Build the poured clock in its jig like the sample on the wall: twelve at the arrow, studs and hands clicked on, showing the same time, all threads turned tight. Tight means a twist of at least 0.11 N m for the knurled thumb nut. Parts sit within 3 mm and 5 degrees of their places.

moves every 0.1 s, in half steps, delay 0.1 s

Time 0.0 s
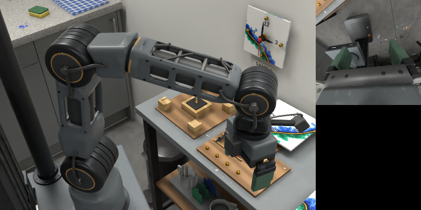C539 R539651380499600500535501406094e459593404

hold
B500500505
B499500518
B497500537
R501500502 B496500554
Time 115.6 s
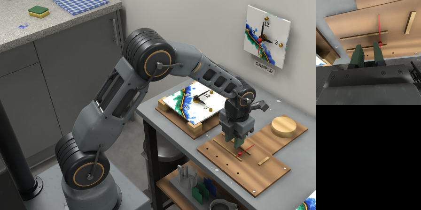C539 R552716457500600500561500421026e492612430

R513512473
hold
R500500500
hold
R500502500
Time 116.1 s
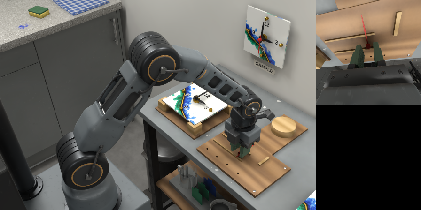C539 R553717455500600500561500421026e494612429

R501514502
R501524502500502500474
R501520502
hold
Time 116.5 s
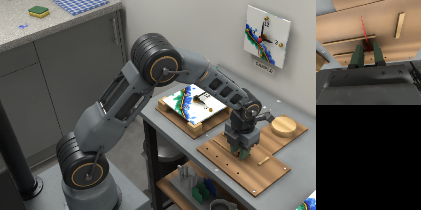C539 R553721455500600500560500420024e495614430

hold
hold
hold
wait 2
R500486500
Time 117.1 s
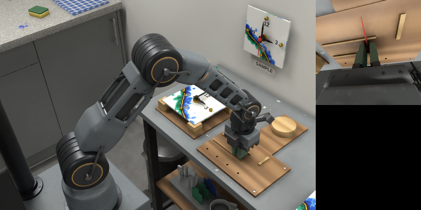C539 R553721455500600500560500420011e495614430

R499472504500496500500
R487464527500470500500
R475468554500440500500
R467472569500412500500
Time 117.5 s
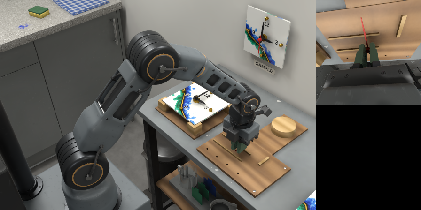C539 R550714462500600500580500441011e491611431

R467476569498396501500
R468480566500390500500
R468482566500388500500
R466482567500388500500
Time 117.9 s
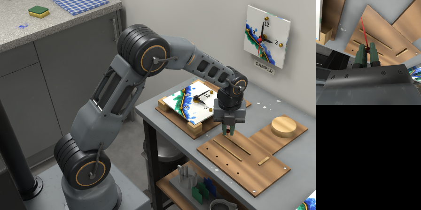C539 R544710474500600500600500506011e487610436

R469484568500388500500
R469484568500388500500
R467486569498388501500
R466488567500390500500
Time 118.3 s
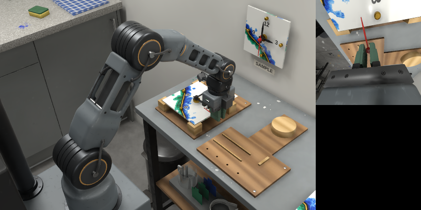C539 R536706490500600499558500582011e483610441

R467490569500388500500
R469490568500386500500
R469490568500390500500
R468494566500392500500
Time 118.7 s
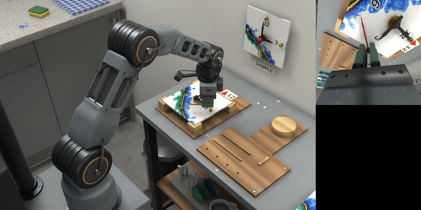C539 R530705503500600500492500600011e481612448

R467498564500400500500
R471504557500426500500
R477508547500454500500
R487506527500480500500
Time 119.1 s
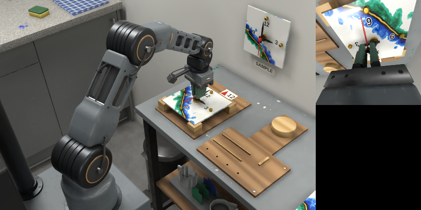C539 R524705514500600500441501581011e479616454

hold
hold
hold
hold
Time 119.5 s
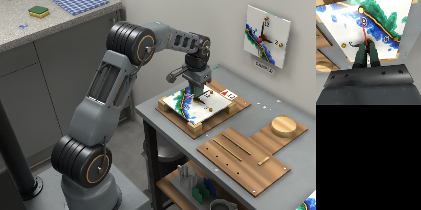C539 R523705516500600500439500579011e479617454

R500504500500504500500
R500508500500506500500
R500512500
R500510500
R500506500
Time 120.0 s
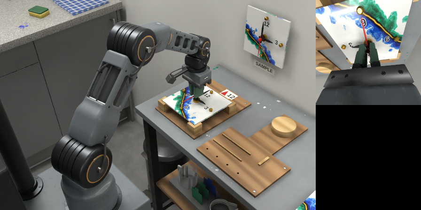C539 R523707516500600500441500581011e479617455

hold
hold
R500504500
R500510500
R500514500
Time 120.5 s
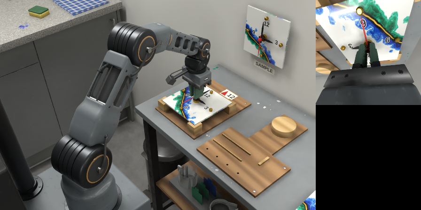C539 R523708516500600500441500581011e480617455

R500516500
hold
hold
R500506500
R500498500
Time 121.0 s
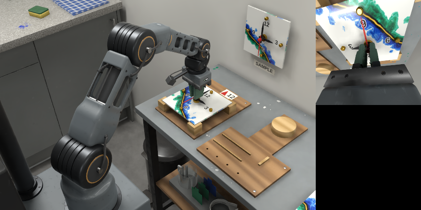C539 R523708516501600500441500581011e480618455

R500496500
hold
hold
R501496502
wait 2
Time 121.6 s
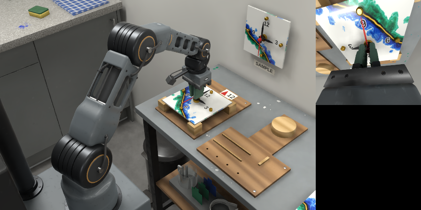C539 R523708516500600499441501581011e479617455

R500500500
R500502500502500499512
hold
hold
hold
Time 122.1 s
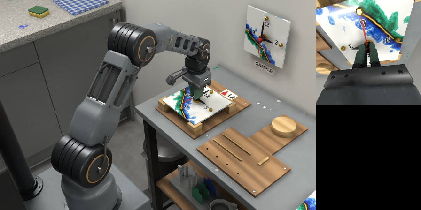C539 R523708516500600500441500581011e479617455

hold
hold
hold
hold
R498476499500500500537
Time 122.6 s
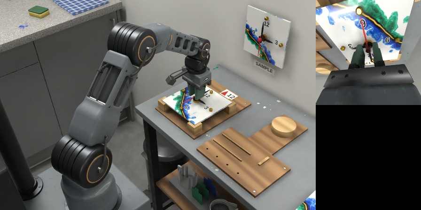C539 R523708516500600500441500581023e479617455

R497448497
R492426494
R489418491
R481416487
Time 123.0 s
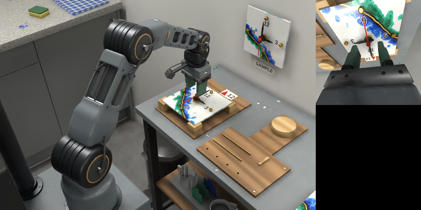C539 R522695515501600500441500581059e476612451

R478422484
R478438484
R483456486
R489478493
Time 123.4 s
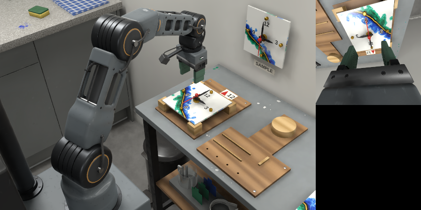C539 R518682512501600501441500581060e471606445

hold
R500500500
hold
hold
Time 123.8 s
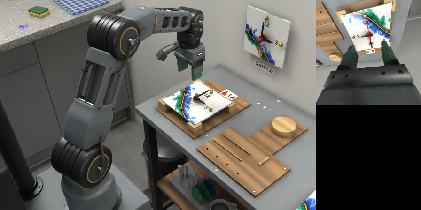C539 R517680511501600500441500581060e471605444

hold
hold
hold
hold
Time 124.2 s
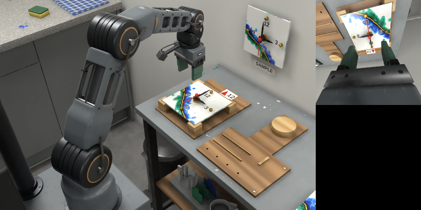C539 R517680511501600500441500581060e471605444

hold
hold
hold
hold
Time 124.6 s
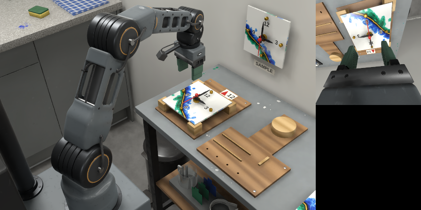C539 R517680511501600500441500581060e471605444

done
